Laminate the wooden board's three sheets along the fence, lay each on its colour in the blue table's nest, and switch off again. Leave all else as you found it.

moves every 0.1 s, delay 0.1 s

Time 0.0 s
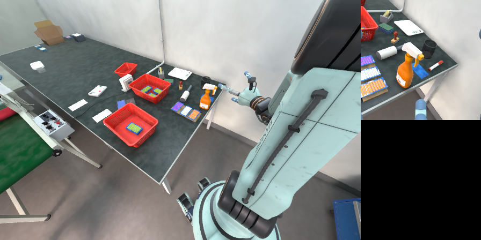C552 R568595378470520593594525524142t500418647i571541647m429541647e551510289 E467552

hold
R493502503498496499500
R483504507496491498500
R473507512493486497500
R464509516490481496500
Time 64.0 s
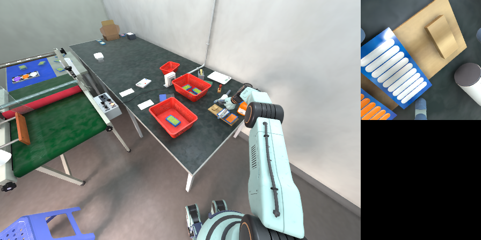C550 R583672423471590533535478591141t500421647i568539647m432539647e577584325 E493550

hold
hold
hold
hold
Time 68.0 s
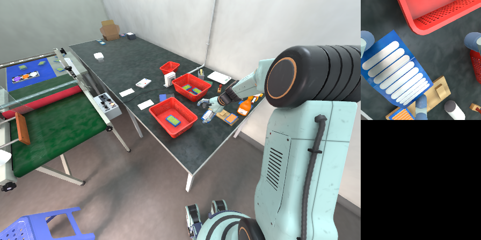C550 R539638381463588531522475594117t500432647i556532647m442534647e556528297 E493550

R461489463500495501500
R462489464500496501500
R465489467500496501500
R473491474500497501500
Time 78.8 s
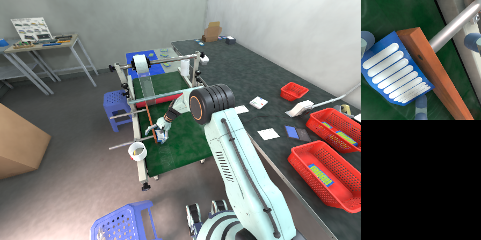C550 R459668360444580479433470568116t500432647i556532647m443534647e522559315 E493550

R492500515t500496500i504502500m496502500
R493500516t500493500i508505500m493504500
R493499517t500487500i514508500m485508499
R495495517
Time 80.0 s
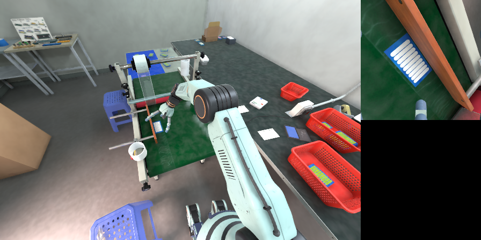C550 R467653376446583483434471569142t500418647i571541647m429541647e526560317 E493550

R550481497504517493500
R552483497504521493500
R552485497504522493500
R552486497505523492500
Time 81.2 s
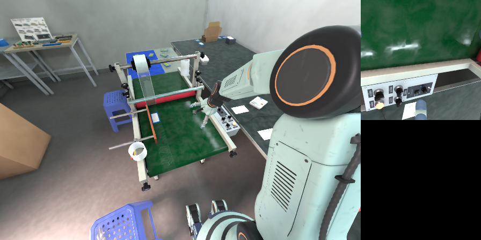C550 R533633374484592537506464593142t500418647i571541647m429541647e548519285 E493550

R528493500503513495500
R515496501502507497500
hold
hold
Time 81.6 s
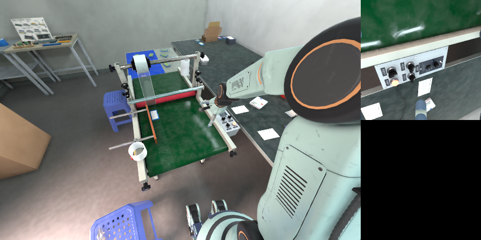C550 R546629374498590543522459588142t500418647i571541647m429541647e550517280 E493550

hold
hold
hold
hold
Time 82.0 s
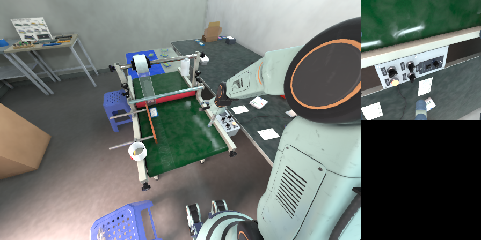C550 R546629374498590543522459588142t500418647i571541647m429541647e550517280 E493550

hold
hold
hold
hold
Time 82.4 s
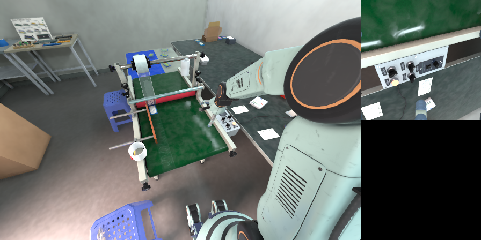C550 R546629374498590543522459588142t500418647i571541647m429541647e550517280 E493550

hold
hold
hold
hold
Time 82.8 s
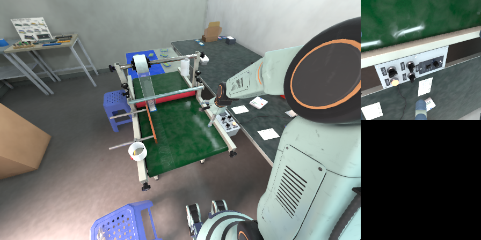C550 R546629374498590543522459588142t500418647i571541647m429541647e550517280 E493550

hold
hold
hold
hold
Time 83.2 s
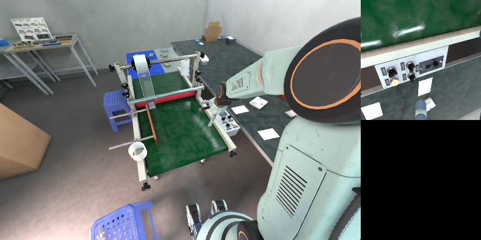C550 R546629374498590543522459588142t500418647i571541647m429541647e550517280 E493550

hold
hold
hold
hold
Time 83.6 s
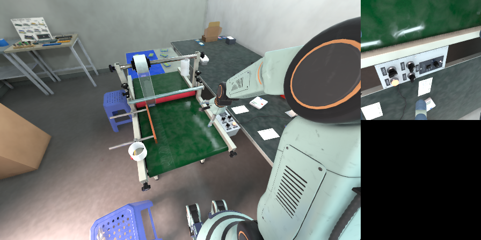C550 R546629374498590543522459588142t500418647i571541647m429541647e550517280 E493550

hold
hold
hold
hold
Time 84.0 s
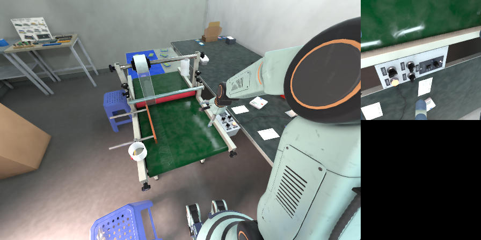C550 R546629374498590543522459588142t500418647i571541647m429541647e550517280 E493550

hold
hold
hold
hold
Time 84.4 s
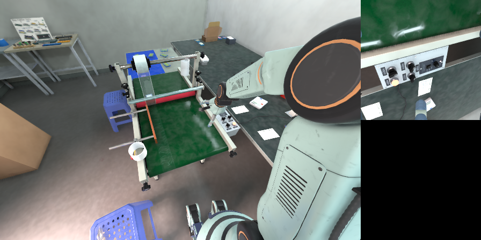C550 R546629374498590543522459588142t500418647i571541647m429541647e550517280 E493550

hold
hold
hold
B499499500
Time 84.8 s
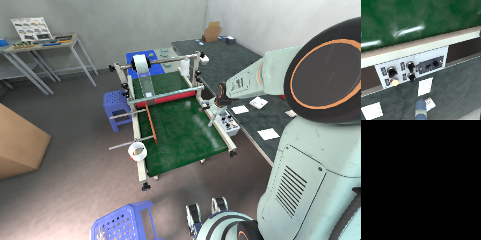C550 R546629374498590543522459588142t500418647i571541647m429541647e550517280 E493550

B496497499
B490494498
B484490497
B477486496
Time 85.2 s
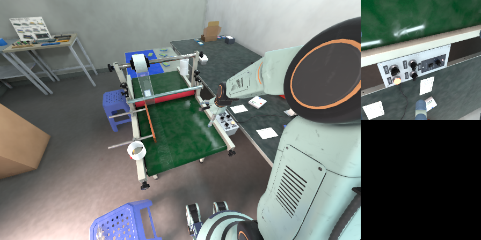C550 R546629373498591542522459588142t500418647i571541647m429541647e550517280 E493550

B471482495
B466479495
B462476494
B457473493
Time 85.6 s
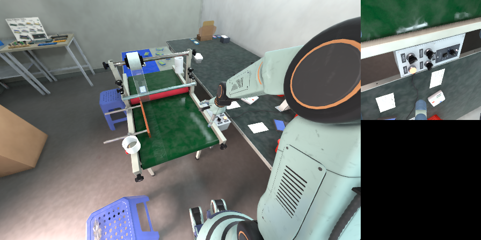C550 R546629374498590543522459588142t500418647i571541647m429541647e550517280 E493550

B451470492
B448468491
B445466490
B444465490
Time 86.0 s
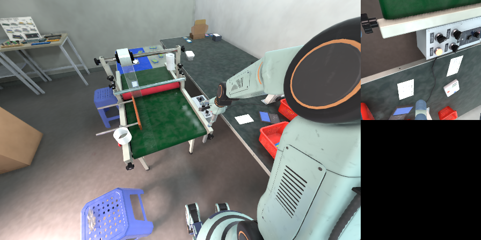C550 R546629374498590543522459588142t500418647i571541647m429541647e548517283 E493550

B441463490
B439462490
B440463490
B440463490
